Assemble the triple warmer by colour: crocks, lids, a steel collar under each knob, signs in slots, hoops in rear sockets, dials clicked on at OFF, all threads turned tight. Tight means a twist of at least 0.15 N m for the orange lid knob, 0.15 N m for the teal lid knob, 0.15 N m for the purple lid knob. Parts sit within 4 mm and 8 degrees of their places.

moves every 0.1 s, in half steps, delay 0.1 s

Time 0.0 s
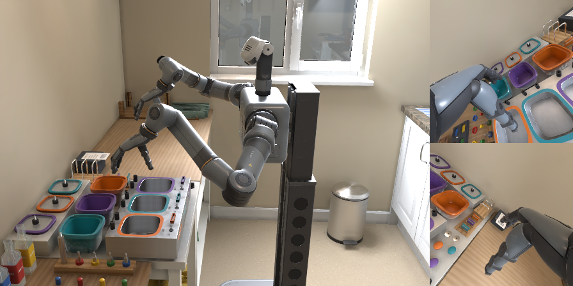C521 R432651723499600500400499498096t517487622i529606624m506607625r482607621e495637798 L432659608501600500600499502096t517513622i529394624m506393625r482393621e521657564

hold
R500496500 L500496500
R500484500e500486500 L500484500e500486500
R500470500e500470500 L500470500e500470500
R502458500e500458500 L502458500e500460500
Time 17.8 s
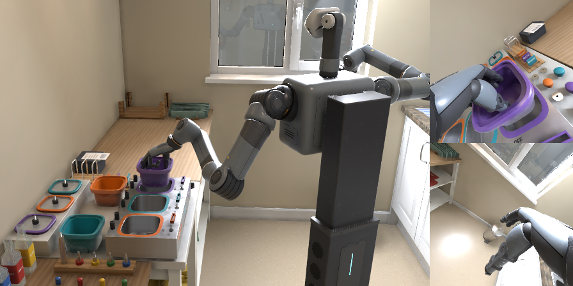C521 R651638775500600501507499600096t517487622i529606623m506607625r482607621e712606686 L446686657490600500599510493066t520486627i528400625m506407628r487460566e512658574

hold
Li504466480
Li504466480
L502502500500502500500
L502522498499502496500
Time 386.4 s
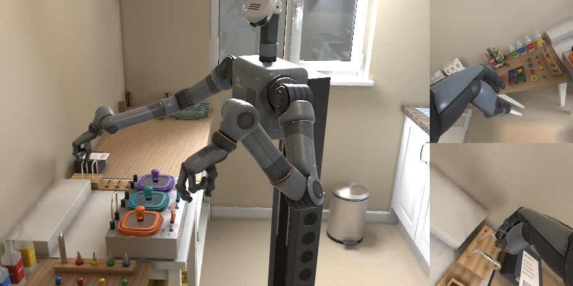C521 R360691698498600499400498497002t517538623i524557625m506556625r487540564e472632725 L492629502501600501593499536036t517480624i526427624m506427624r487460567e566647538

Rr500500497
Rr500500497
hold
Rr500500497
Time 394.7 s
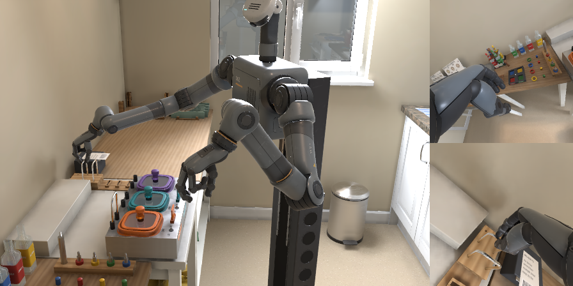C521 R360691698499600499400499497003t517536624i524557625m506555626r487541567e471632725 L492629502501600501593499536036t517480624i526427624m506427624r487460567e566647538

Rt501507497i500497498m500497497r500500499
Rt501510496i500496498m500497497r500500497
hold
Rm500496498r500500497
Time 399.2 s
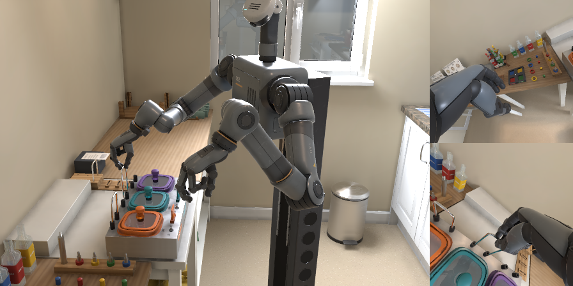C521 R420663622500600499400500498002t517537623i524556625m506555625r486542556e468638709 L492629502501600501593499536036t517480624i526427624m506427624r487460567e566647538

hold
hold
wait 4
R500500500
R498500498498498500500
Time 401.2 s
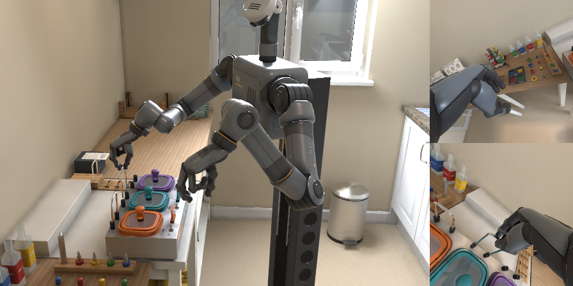C521 R419664621499600498400499497002t517537623i524556625m506555625r486542556e469638709 L492629502501600501593499536036t517480624i526427624m506427624r487460567e566647538

R500508500
R500506500
R500506500
R502508500
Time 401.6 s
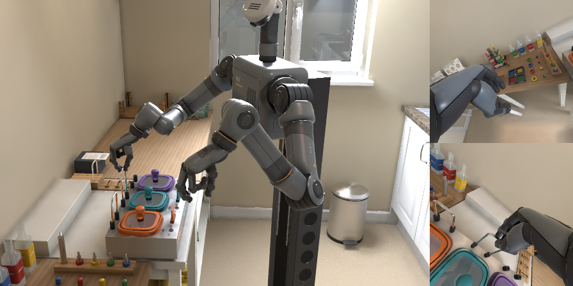C521 R419665621499600498400499497002t517537623i524556625m506555625r486542556e469639709 L492629502501600501593499536036t517480624i526427624m506427624r487460567e566647538

R502508500
R500508500
hold
R500502500
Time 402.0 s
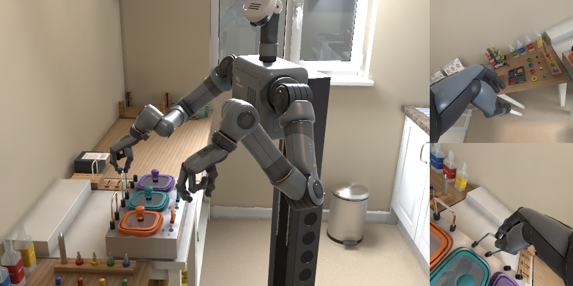C521 R419667621499600498400499497002t517537623i524556625m506555625r486542556e469639709 L492629502501600501593499536036t517480624i526427624m506427624r487460567e566647538

hold
hold
hold
R500510500
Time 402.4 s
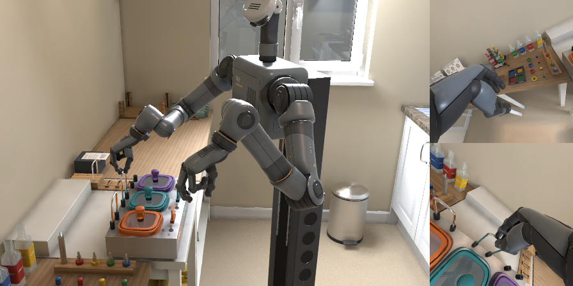C521 R419667621499600498400499497002t517537623i524556625m506555625r486542556e470639709 L492629502501600501593499536036t517480624i526427624m506427624r487460567e566647538

R500522500e501500504
R502524500
R500518502t501506498i500496499m500497499
R500510500t500502500i500499500m500499500
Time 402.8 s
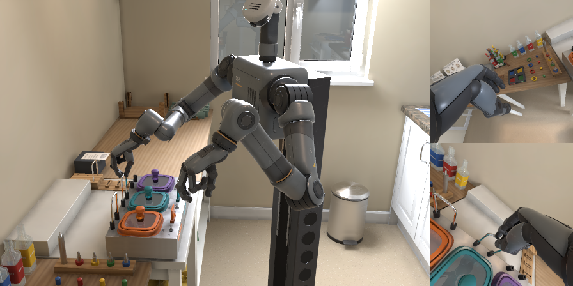C521 R419672621499600498400499497002t517537623i524556625m506555625r486542556e470640710 L492629502501600501593499536036t517480624i526427624m506427624r487460567e566647538

Rt500499500i500501500m500501500
Rt500499500i500501500m500501500
Rt500498500i500502500m500502500
Rt500498500i500503500m500503500
Rt500495500i501506500m500507500r500499502
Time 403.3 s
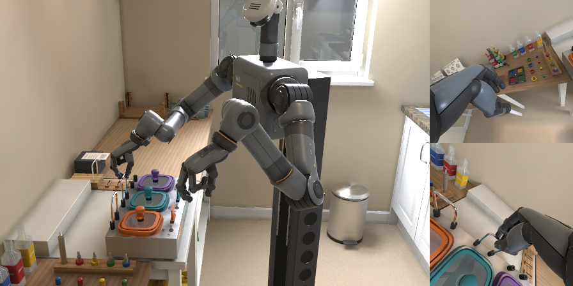C521 R419672621499600498400499497006t516535624i524558625m506557625r486542556e470640710 L492629502501600501593499536036t517480624i526427624m506427624r487460567e566647538

Rt500493500i501508500m500509500r500499505
Rr500499505
Rr500499506
Rr500499505
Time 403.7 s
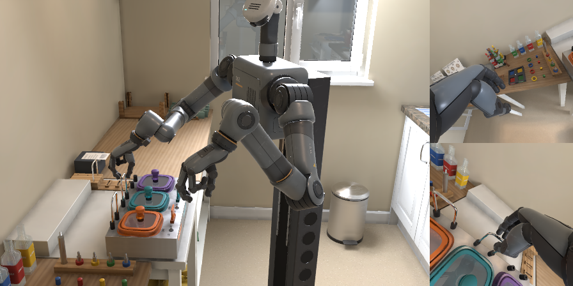C521 R419672621499600498400499497021t516528624i525566625m506565625r487541561e470640710 L492629502501600501593499536036t517480624i526427624m506427624r487460567e566647538

Rr500499504
Rr500500503
hold
hold
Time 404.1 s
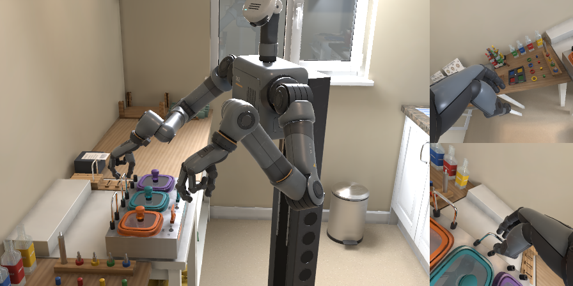C521 R419672621499600498400499497022t516528624i525566625m506566625r487540566e470640710 L492629502501600501593499536036t517480624i526427624m506427624r487460567e566647538

hold
hold
R500496502
R493478507
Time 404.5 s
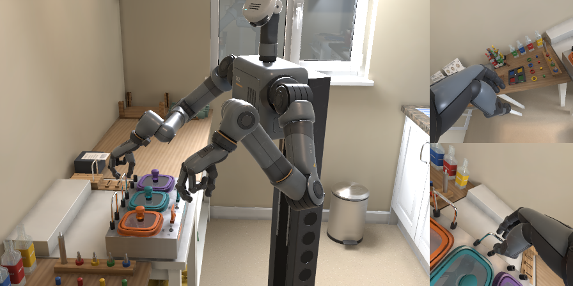C521 R419672621499600498400499497022t516528624i525566625m506566625r487540567e470640710 L492629502501600501593499536036t517480624i526427624m506427624r487460567e566647538

R483460518
R465458533
R451466545
R458478540
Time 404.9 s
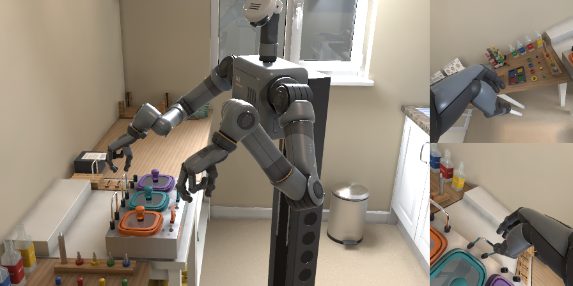C521 R412664628499600498400499497022t516528624i525566625m506566625r487540567e469636714 L492629502500600501593499536036t517480624i526427624m506427624r487460567e566647538

R476490525
R490496511
hold
hold
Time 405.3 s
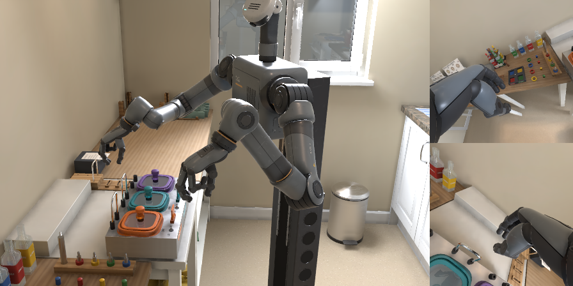C521 R409662631499600498400499497022t516528624i525566625m506566625r487540567e469635716 L492629502501600501593499536036t517480624i526427624m506427624r487460567e566647538

hold
B499500500
B490500498
B475500495
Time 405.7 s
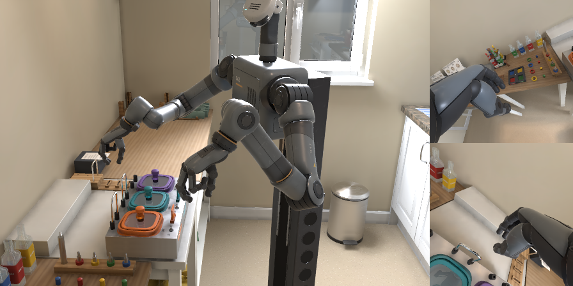C521 R409662631499600498400499497022t516528624i525566625m506566625r487540567e470635716 L492629502501600501593499536036t517480624i526427624m506427624r487460567e568647539

B463500491
B460501489
B467501490
B482500495
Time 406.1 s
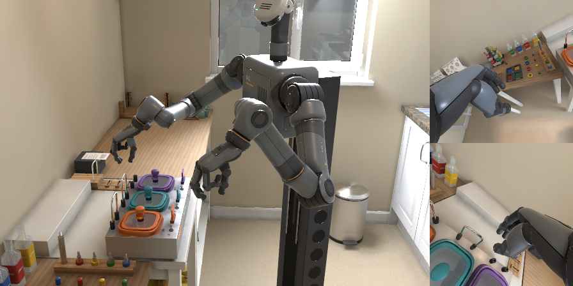C521 R424662639499600498400499499022t516528624i525566625m506566625r487540567e486635724 L505629509500600501594499535036t517480624i526427624m506427624r487460567e580647544

hold
hold
hold
hold
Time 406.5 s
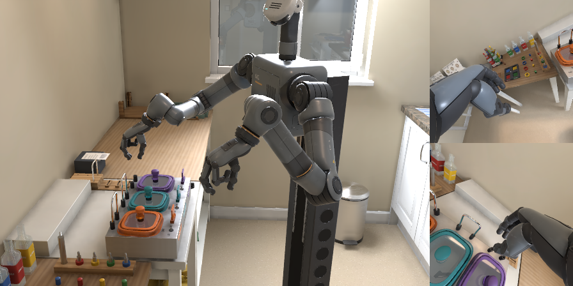C521 R424663641500600498400500500022t516528624i525566625m506566625r487540567e487635724 L504630509501600501594498534036t517480624i526427624m506427624r487460567e580647544

hold
hold
hold
hold
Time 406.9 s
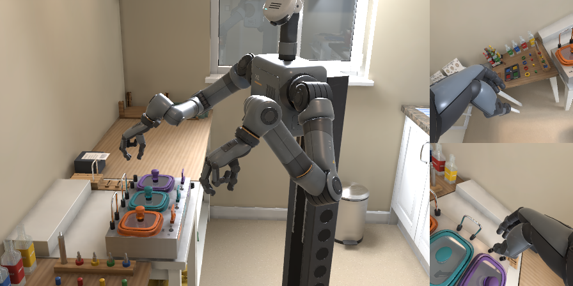C521 R427662641499600498400499499022t516528624i525566625m506566625r487540567e487635724 L507629510500600501594500534036t517480624i526427624m506427624r487460567e581647545

hold
R491484509t501502500i500498500m500498500
R482468526t501504499m500498499
R462470549t500502500m500498500
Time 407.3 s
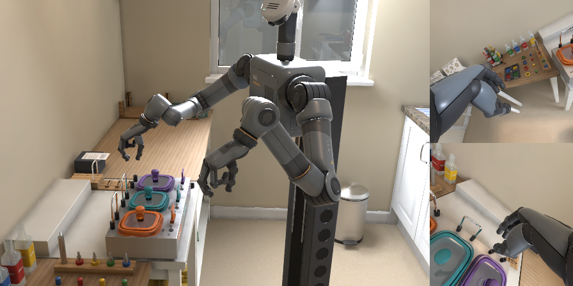C521 R424660642499600498400499499020t517529624i525566625m506565625r487540567e487634725 L506629510501600501594499534036t517480624i526427624m506427624r487460567e581647544

R440484566
R426498576t500499500
R423508579
R426514578500498500500e504478529
